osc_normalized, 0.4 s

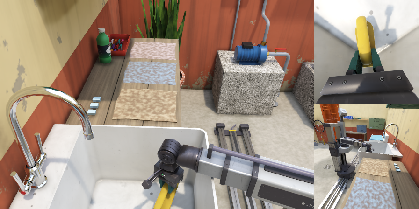R 543 -165 716, 1 0 -100, 82 -57 0, 26. Base. Camera 550 457 1559, 4 -80 -60, -100 -5 0

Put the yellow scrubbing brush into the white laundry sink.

[-0.001, 0.000, 0.007, 0.000, 0.000, 0.000, -0.10, 0.000, 0.000, 0.000]
